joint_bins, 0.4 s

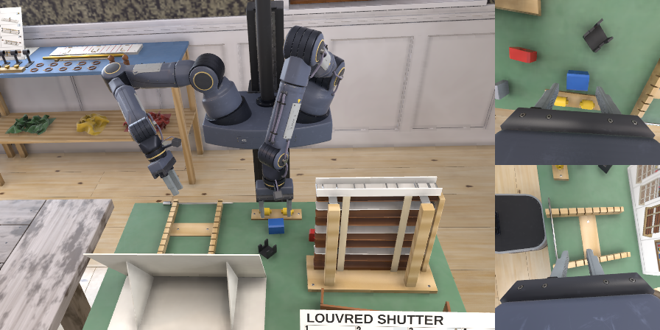R joints 95 73 76 123 95 -54 -67, 355 -297 116, 25 41 -88, 97 -6 25, 34. L joints -27 64 -11 101 -21 25 45, 430 31 75, 0 0 -100, 6 -100 0, 72. Torso joints 582. Base. Camera 1456 75 1019, -80 -9 -59, -7 100 -7

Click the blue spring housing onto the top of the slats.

134 132 118 73 171 83 60 79 128 130 128 127 128 127 128 167 131 128 128 128
